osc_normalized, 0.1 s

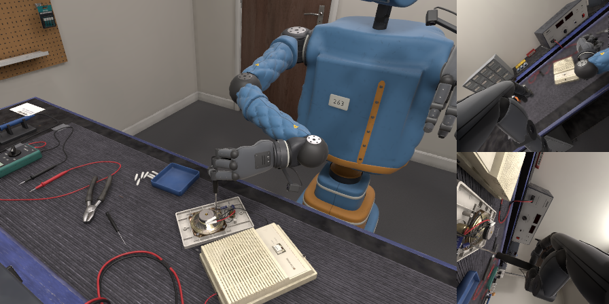R 653 -183 142, 8 -97 -23, 96 2 27, 0, tips 17 34 108, 25 55 109, 6 45 63, -14 43 56. L 439 202 280, 0 0 -100, -100 0 0, 96, tips 17 13 122, 29 -106 123, 6 -107 125, -18 -107 121. Camera 1105 159 548, -69 -46 -55, -55 83 0

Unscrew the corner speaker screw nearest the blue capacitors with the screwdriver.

[0.000, -0.005, -0.003, 0.000, 0.000, 0.000, 1.00, 0.000, 0.000, 0.000, 0.000, 0.000, 0.000, 0.000, 0.000, 0.000, 0.000, 0.000, 0.000, 0.000, 0.000, 0.000, 0.000, 0.000, 0.000, -1.00, 0.000, 0.000, 0.000, 0.000, 0.000, 0.000, 0.000, 0.000, 0.000, 0.000, 0.000, 0.000]
